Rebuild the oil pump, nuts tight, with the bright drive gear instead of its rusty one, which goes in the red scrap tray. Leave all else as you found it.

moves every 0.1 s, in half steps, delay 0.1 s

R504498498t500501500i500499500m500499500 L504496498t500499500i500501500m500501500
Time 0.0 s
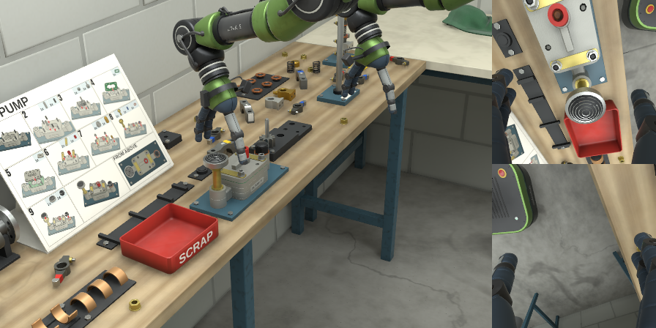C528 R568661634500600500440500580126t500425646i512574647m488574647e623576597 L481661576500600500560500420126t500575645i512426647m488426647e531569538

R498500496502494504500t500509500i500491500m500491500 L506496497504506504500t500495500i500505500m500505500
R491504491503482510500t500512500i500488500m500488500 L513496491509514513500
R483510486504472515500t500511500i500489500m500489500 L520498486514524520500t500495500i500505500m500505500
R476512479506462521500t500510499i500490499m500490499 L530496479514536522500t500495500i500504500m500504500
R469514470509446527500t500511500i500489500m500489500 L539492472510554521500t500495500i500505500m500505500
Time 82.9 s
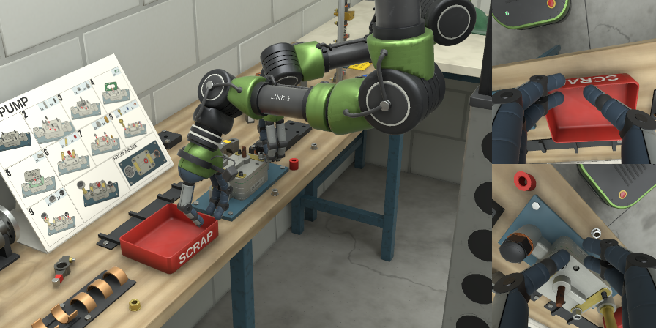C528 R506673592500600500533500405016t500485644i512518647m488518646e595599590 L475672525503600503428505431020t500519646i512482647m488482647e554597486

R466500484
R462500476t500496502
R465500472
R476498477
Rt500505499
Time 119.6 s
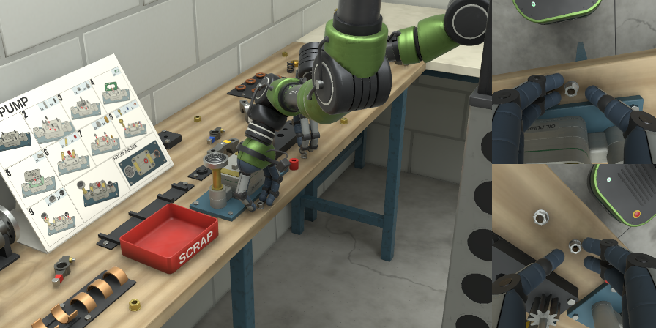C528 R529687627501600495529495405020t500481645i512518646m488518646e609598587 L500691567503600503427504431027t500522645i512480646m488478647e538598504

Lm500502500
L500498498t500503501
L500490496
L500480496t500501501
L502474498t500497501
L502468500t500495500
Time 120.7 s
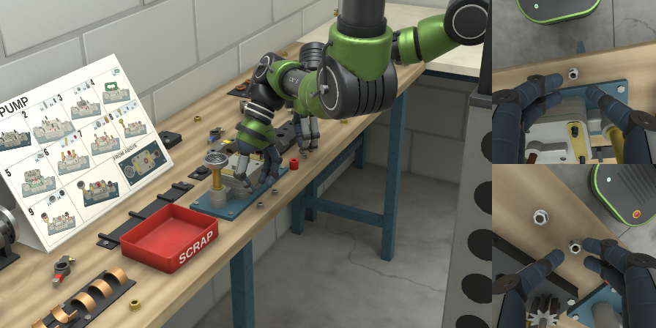C528 R529687627501600495529495405020t500481645i512518646m488518646e609598587 L500675568503600503425504434025t500521645i512479646m488480647e540599499

L484374532500564502500
L481402544500582504500
L476432550500594504500
L474466553499600506500
L474490555499602506500
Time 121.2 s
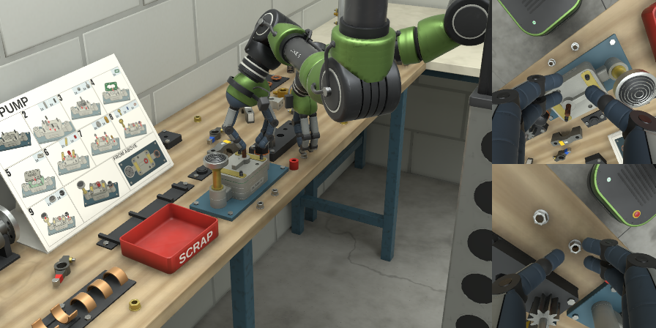C528 R528687627501600495529495405020t500481645i512518646m488518646e609598587 L496657576503600501402503480025t500521645i512479646m488480647e540599498

L474510555501604506500
L474524553502600504500
L477532548502590504500
L482532538502572504500
L489524523502548504500
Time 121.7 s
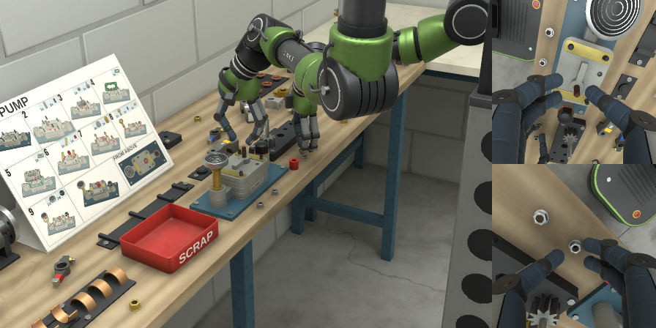C528 R529687627501600496529495405020t500481645i512518646m488518646e609598587 L491661586501600499409501542025t500521645i512479646m488480647e539599500

L495512511
hold
hold
hold
hold
L502508498t500504500i500496500m500496500
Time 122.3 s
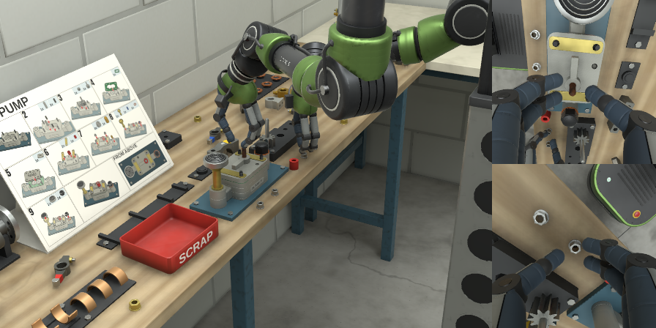C528 R529687627501600496529495405020t500481645i512518646m488518646e609598587 L490663588500600500415500552025t500521645i512479646m488480647e539599500

L502518498t500513500i500487500m500487500
L502526498t500521500i500479500m500479500
L502528498t500526500i500474500m500474500
L502528500t500525500i500474500m500474499
L500528500m500482499
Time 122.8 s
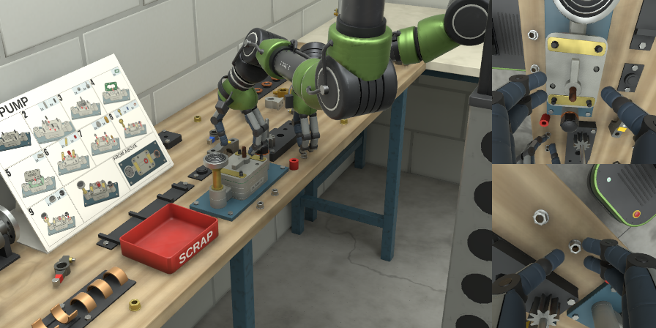C528 R529687627501600496529495405020t500481645i512518646m488518646e609598587 L490667588500600500415500552077t500548646i512454647m488454647e539599500

L500528500
L500528500
L502536498
L502542498t500501500
L502548498
